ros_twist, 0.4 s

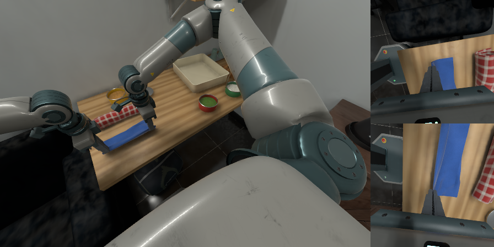R 490 -94 54, 0 0 -100, 100 0 0, 2. L 490 117 54, 1 0 -100, 100 1 1, 1. Base. Head -34 54. Camera 117 -41 544, 49 -33 -81, -56 -83 0

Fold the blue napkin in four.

right_twist: {linear: {x: -0.055, y: -0.001, z: -0.056}, angular: {x: 0.00, y: 0.00, z: 0.00}}
right_gripper: {position: 0.006}
left_twist: {linear: {x: -0.056, y: 0.000, z: -0.056}, angular: {x: 0.00, y: 0.00, z: 0.00}}
left_gripper: {position: 0.000}
cmd_vel: {linear: {x: 0.000, y: 0.000}, angular: {z: 0.000}}
head: {pan: 0.00, tilt: 0.00}
